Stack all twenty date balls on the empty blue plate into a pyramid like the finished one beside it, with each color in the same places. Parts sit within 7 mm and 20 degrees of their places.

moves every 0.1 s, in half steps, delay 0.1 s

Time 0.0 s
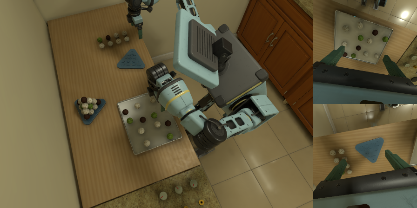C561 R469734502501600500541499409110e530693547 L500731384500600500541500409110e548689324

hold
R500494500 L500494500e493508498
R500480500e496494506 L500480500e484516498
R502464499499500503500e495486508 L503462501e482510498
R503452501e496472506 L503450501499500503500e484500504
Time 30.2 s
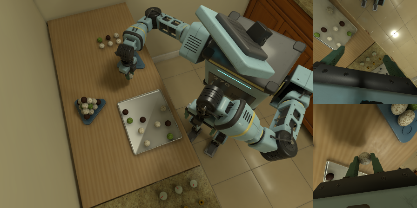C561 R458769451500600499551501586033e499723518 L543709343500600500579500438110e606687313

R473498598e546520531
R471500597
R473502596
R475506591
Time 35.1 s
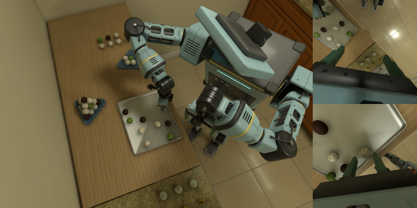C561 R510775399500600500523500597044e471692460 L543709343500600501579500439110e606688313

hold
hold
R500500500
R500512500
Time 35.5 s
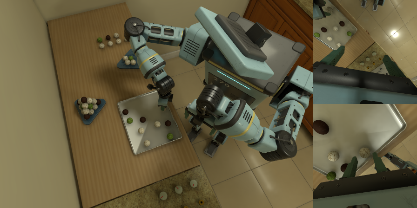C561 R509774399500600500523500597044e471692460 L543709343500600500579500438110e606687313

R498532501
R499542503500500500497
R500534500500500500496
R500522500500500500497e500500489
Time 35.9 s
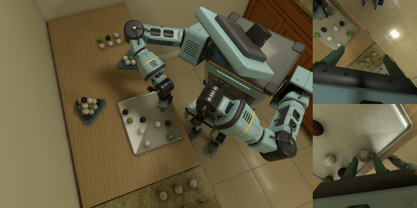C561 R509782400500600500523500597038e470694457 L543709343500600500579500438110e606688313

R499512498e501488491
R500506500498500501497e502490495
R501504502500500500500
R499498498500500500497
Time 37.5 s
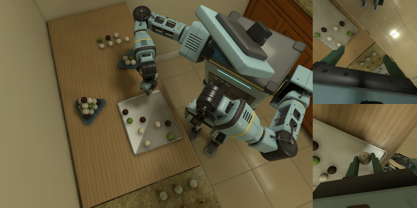C561 R486771425500600499558500581033e483709502 L543709343500600500579500438110e606687313

R439492586502534499500e564578578
R442494589502534499500e565568563
R445496592503534501500
R445494592501534502500
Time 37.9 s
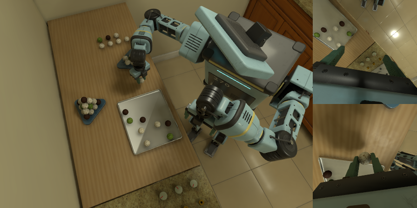C561 R472769446501600499579500561033e497725516 L543709343500600500579500438110e606687313

R448496595503534501500
R453496595503534501500e549510533
R455498594503534501500e547486538
R456498596501534502500e542486531
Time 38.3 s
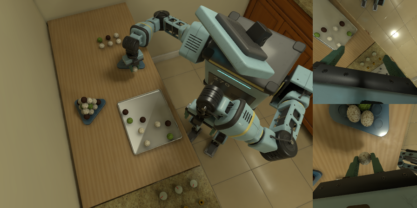C561 R463769464501600499591500542033e509729524 L543709343500600500579500438110e606687313

R461502599501532502500e542498527
R465502599503534501500
R468502596502534499500
R472506588500534500500
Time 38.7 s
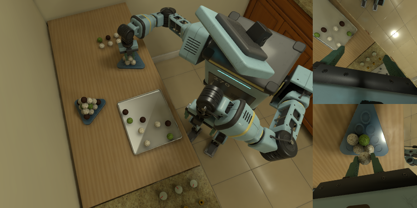C561 R455769488501600499599500515033e517730528 L543709343500600500579500438110e606687313

R479510572501530502500
R486514553503526501500
R491512533502520499500
hold
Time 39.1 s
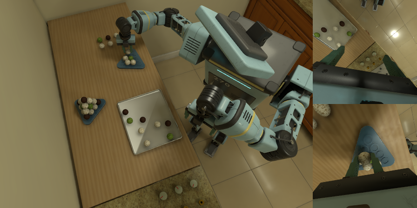C561 R452772498501600500600499497033e520731530 L543709343500600500579500438110e606687313

hold
hold
R500500500
R500504500
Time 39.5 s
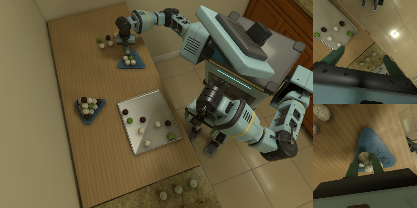C561 R452772498500600500600500498033e520731530 L543709343500600500579500438110e606687313

R500520500
R500538500501500502500
R500538500
R500528500
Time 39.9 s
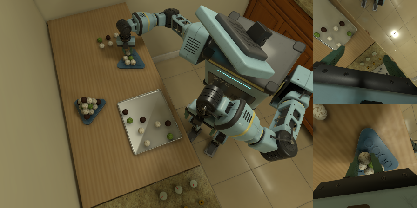C561 R452778498500600500600500498033e521733530 L543709343500600500579500438110e606687313

R500516500
R500510500
hold
R500502500500500500511
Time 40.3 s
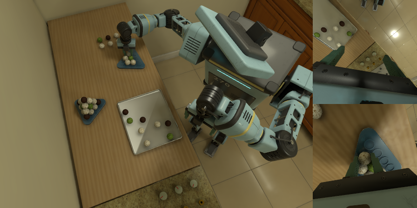C561 R452781498500600500600500498033e522733529 L543709343500600500579500438110e606687313

hold
hold
hold
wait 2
R502476495
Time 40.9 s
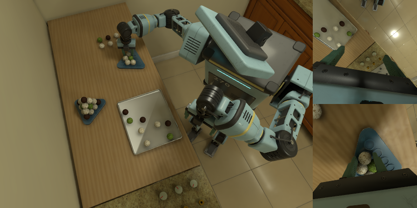C561 R452781498500600500600500498044e522733529 L543709343500600500579500438110e606687313

R505452485
R514448458500504500500
R524456429500510500500e480476499
R531468409500512500500e473468497
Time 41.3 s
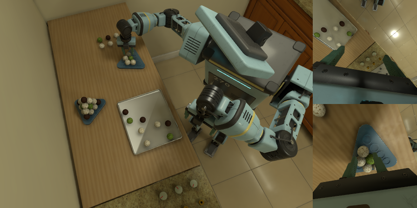C561 R455771489499600500600501494044e519730529 L543709343500600500579500438110e606687313

R537478400499512498500e466478489
R538484398497512499500e459482482
R538488398497512499500
R538492398500512500500
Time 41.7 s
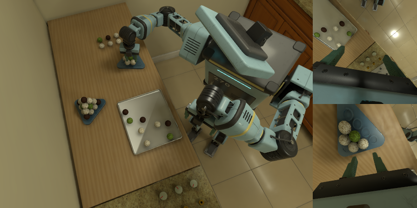C561 R463767467500600500599500485044e510726526 L543709343500600500579500438110e606687313

R538494398500512500500
R538494398498512501500
R538496398497512499500
R540500397497512499500
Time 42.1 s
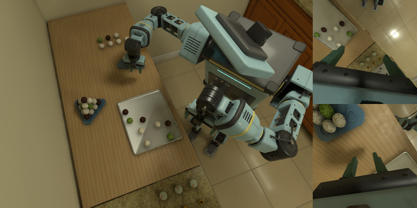C561 R470766447499600500597501477044e496720517 L543709343500600500579500438110e606687313

R540502397500512500500
R540502397500512500500
R540502397497512499500
R540504397497512499500
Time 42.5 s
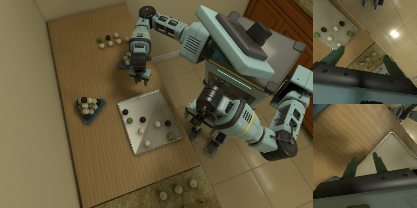C561 R479766425500600501595501469044e481706499 L543709343500600500579500438110e606687313

R540506397498512501500
R542510396498512501500e462446379
R542512396497510499500e472462378 Le500502500
R540512397497510499500e482470376
